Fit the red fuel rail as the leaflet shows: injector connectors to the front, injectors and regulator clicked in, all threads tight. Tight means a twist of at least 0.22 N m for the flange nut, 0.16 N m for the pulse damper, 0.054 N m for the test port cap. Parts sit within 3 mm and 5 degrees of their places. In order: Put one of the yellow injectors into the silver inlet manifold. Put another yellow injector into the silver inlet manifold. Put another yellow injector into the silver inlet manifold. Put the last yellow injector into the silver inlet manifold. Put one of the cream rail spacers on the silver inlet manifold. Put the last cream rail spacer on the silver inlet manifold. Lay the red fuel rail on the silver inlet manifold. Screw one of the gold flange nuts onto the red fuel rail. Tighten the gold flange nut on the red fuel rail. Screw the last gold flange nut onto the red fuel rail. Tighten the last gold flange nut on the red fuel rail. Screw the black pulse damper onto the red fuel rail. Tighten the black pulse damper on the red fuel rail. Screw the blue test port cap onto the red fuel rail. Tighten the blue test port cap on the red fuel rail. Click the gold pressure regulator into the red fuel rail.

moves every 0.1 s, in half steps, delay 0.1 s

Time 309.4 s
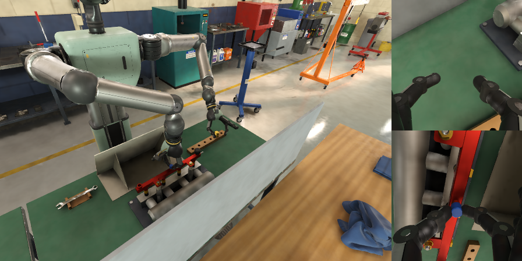C538 R479670398493600503421492561009t500486644i523585642m500513646r477587641e417571378 L541677463530567432405524481044t500532645i523401632m500470647r477397629e505582572

R496496499500600500500m500469483r500498501
R497496500500600500500r500495502
R496496499500602500500e482510480
R496496499500602500500
R494496501500600500500r500497501e485504487
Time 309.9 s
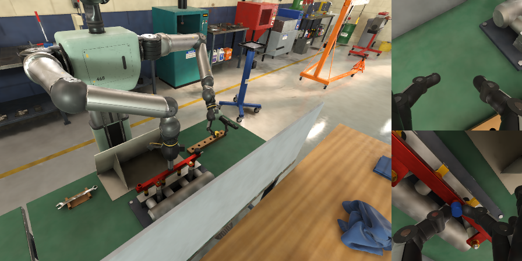C538 R479670398500600507504493600009t500486644i523582644m500513646r477580644e412575372 L541677463530567432405524481044t500532645i523401632m500470647r477397629e505582572

R496496502500600500500e489500488
R496496502500600500500m500470484r500498501
R496496502501602498500e491510491 Le505500496
R496496502501602498500e495500497 Le504502498
R498496503500602500500t500518492m500472485e503496502
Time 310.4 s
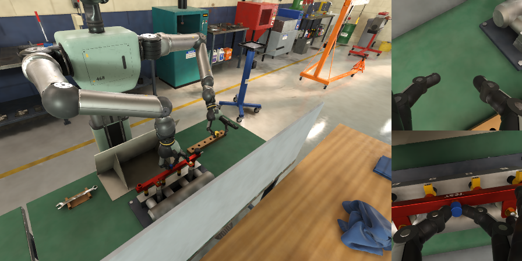C538 R479670398508600504584491554009t500485644i523582644m500512646r477578645e408577368 L541677463530567432405524481044t500532645i523401632m500470647r477397629e505582571

R498496503500600500500e507498505
R498496503500600500500e512486511
R498496503500602500500t500517492m500473486
R499496502500594500500e513510509
R499498502501558498500
